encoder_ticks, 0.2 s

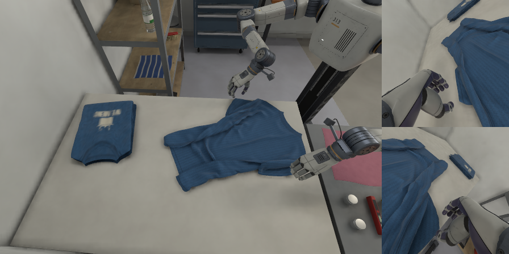R joints 73 32 -84 105 39 -87 84, 579 -96 872, -1 0 -100, 98 -19 -1, 43, tips 15 18 124, 21 74 125, 4 78 125, -12 76 121, -27 77 109. L joints 57 62 -54 91 68 -60 13, 621 368 901, -1 1 -100, -97 23 1, 36, tips 15 -22 124, 21 -73 126, 4 -73 125, -12 -75 122, -27 -77 110. Torso joints 651. Base. Camera 1121 407 1641, -24 -48 -84, -88 48 -2
2884,2414,1092,3242,2496,1063,3002,43,15,18,124,21,74,125,4,78,125,-12,76,121,-27,77,109,2702,2750,1428,3086,2817,1360,2190,36,15,-22,124,21,-73,126,4,-73,125,-12,-75,122,-27,-77,110,651,0,0,2048

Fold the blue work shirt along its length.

2873,2417,1087,3243,2482,1072,3007,28,16,32,122,21,67,124,4,71,124,-12,75,121,-27,77,109,2682,2736,1422,3077,2788,1387,2213,40,15,-20,124,21,-74,126,4,-74,126,-12,-74,122,-27,-77,110,651,0,0,2048
